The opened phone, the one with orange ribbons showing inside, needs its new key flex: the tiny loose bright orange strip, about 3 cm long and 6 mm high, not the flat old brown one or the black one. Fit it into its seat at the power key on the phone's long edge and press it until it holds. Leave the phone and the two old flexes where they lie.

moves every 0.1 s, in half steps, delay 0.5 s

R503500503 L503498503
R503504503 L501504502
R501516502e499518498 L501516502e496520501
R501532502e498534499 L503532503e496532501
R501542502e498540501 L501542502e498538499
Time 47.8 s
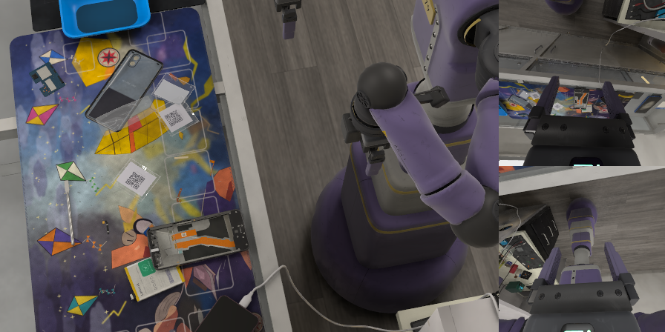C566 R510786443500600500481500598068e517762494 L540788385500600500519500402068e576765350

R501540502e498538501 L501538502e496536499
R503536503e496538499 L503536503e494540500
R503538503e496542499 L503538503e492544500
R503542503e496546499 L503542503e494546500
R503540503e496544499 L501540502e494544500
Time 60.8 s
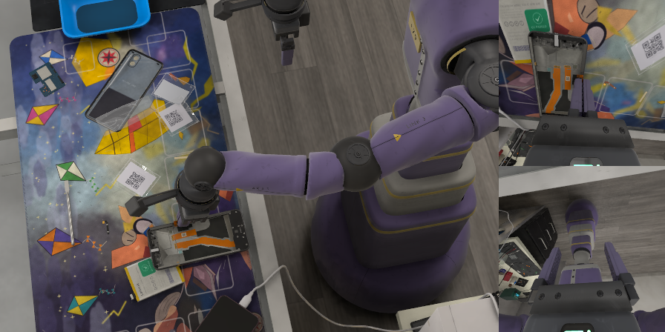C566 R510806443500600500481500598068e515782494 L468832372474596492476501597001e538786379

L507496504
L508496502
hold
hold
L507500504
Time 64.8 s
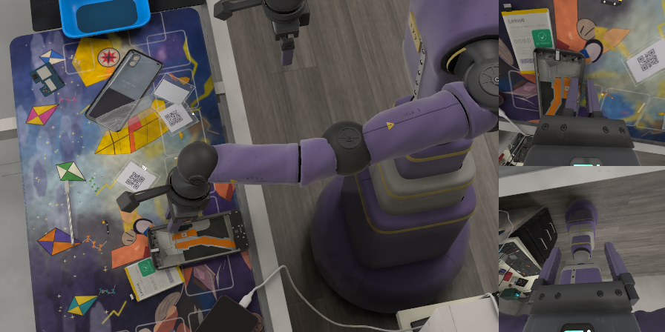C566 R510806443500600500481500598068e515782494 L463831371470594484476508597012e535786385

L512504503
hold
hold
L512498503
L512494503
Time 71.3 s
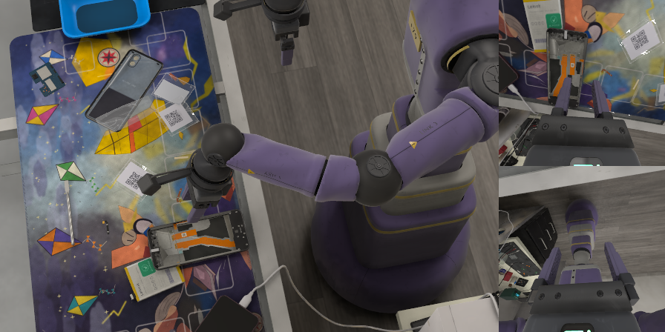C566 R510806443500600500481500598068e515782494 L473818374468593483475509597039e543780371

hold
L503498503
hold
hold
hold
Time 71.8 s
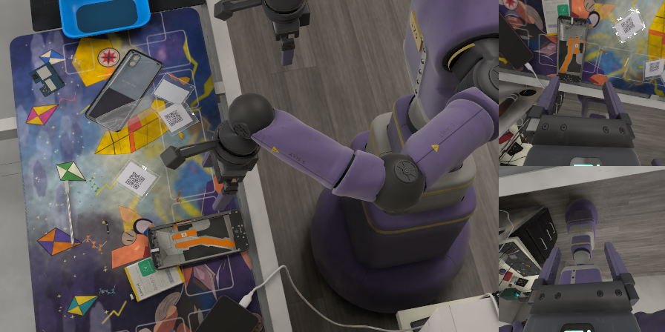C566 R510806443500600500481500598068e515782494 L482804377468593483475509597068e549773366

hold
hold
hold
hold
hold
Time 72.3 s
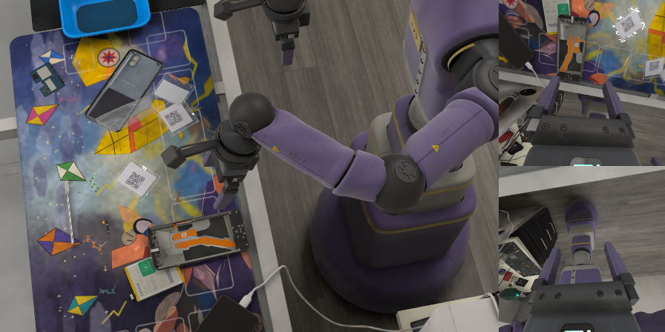C566 R510806443500600500481500598068e515782494 L482804377468593484475509597068e549772365

hold
hold
hold
hold
hold
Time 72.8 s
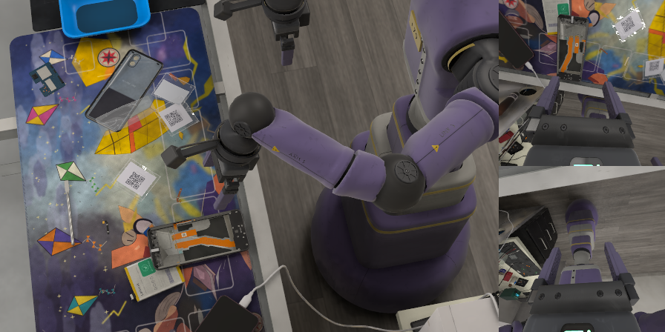C566 R510806443500600500481500598068e515782494 L482804377468593484475509597068e549772365

hold
hold
hold
hold
hold
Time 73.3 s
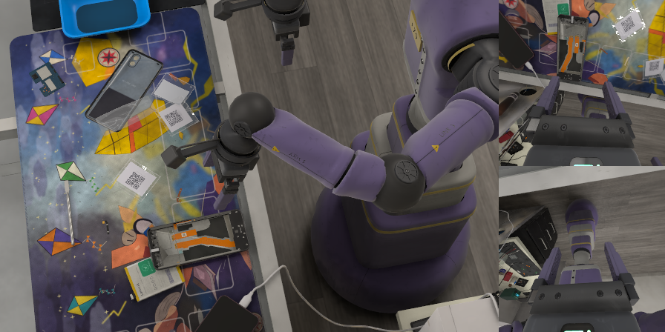C566 R510806443500600500481500598068e515782494 L482804377468593484475509597068e549772365

hold
hold
hold
hold
hold
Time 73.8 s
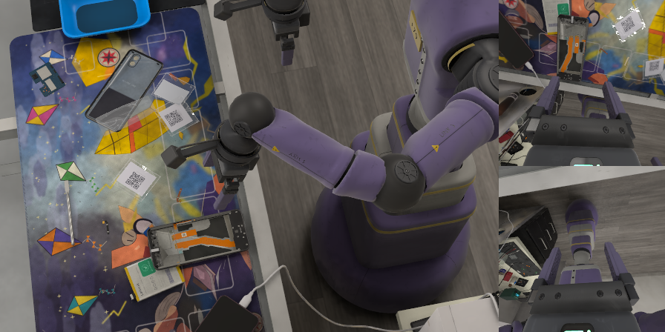C566 R510806443500600500481500598068e515782494 L482804377468593484475509597068e549772365

done
